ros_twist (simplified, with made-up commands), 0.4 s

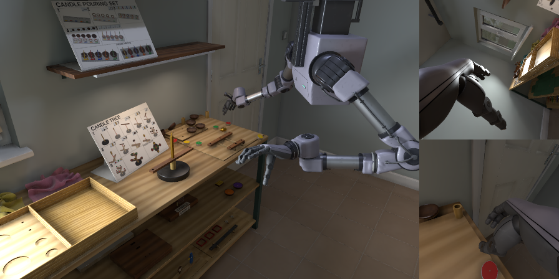R 341 -781 83, 42 -4 -90, -8 -100 0, 42, tips 15 19 124, 23 75 125, 5 75 125, -11 40 66, -27 38 59. L 314 364 309, 59 53 -61, -77 13 -62, 96, tips 15 12 123, 26 -105 124, 5 -106 125, -16 -106 122, -40 -102 103. Base. Camera 474 1226 851, -1 -90 -44, -100 1 1

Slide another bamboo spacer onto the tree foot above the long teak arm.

right_twist: {linear: {x: 0.000, y: 0.000, z: 0.000}, angular: {x: 0.00, y: 0.00, z: 0.00}}
right_gripper: {position: 0.042}
right_thumb: {thumb_x: 0.000, thumb_y: 0.000, thumb_z: 0.000}
right_index: {index_x: 0.000, index_y: 0.000, index_z: 0.000}
right_middle: {middle_x: 0.000, middle_y: 0.000, middle_z: 0.000}
right_ring: {ring_x: 0.000, ring_y: 0.000, ring_z: 0.000}
right_little: {little_x: 0.000, little_y: 0.000, little_z: 0.000}
left_twist: {linear: {x: 0.000, y: 0.000, z: 0.000}, angular: {x: 0.00, y: 0.00, z: 0.00}}
left_gripper: {position: 0.096}
left_thumb: {thumb_x: 0.000, thumb_y: 0.000, thumb_z: 0.000}
left_index: {index_x: 0.000, index_y: 0.000, index_z: 0.000}
left_middle: {middle_x: 0.000, middle_y: 0.000, middle_z: 0.000}
left_ring: {ring_x: 0.000, ring_y: 0.000, ring_z: 0.000}
left_little: {little_x: 0.000, little_y: 0.000, little_z: 0.000}
cmd_vel: {linear: {x: 0.039, y: -0.219}, angular: {z: 0.172}}
